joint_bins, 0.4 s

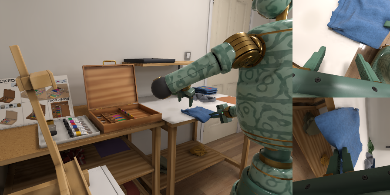R joints 49 20 -106 109 7 -111 -132, 408 -26 17, 90 8 -42, 42 4 91, 7. L joints 55 47 -62 118 76 -80 13, 479 136 111, 37 -36 -86, -91 -34 -25, 70. Torso joints 332. Base. Camera -382 841 397, 87 -44 -23, -45 -89 0

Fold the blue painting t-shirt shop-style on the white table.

119 122 115 103 87 120 151 9 128 128 128 128 128 128 128 163 128 128 128 128
